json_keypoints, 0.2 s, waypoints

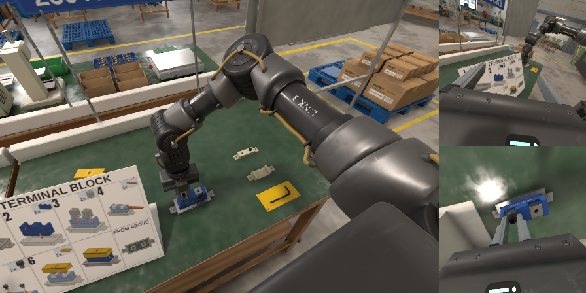R 508 -111 897, 0 0 -100, -14 -99 0, 19. L 408 409 1172, 43 -90 -10, -90 -44 4, 110. Head -29 46. Camera 121 -38 1510, 61 -33 -72, -48 -88 0
{"right": {"points": [508.5, -110.8, 1016.9, 511.1, -91.7, 896.9, 505.5, -130.1, 896.9]}, "left": {"points": [356.0, 516.8, 1183.6, 349.2, 380.8, 1174.7, 466.1, 437.4, 1169.1]}, "head": [-0.500, 0.799]}

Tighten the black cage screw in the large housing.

{"right": {"points": [508.2, -111.1, 1016.4, 500.4, -93.2, 896.4, 514.7, -129.2, 896.4]}, "left": {"points": [356.1, 516.8, 1183.9, 349.0, 380.8, 1174.9, 466.0, 437.1, 1169.4]}, "head": [-0.497, 0.798]}
